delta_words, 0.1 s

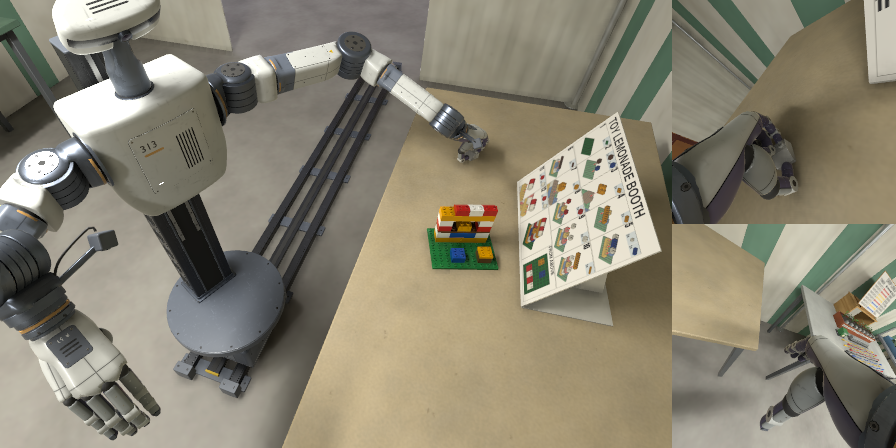R -311 565 199, 0 100 0, 71 0 -70, 96, tips 15 -12 123, 21 106 124, 4 106 125, -13 107 122, -28 104 102. L 398 836 982, 12 99 8, -84 15 -53, 17, tips 17 -24 106, 18 -67 107, 6 -44 72, -10 -40 65, -21 -39 59. Base. Camera 838, -3 76 65, 100 3 0

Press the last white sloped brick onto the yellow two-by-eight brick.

R right 0 L down 2 tipaway 0 close 15t501490497i502510496m500500497r500500497l501500497 B500500500
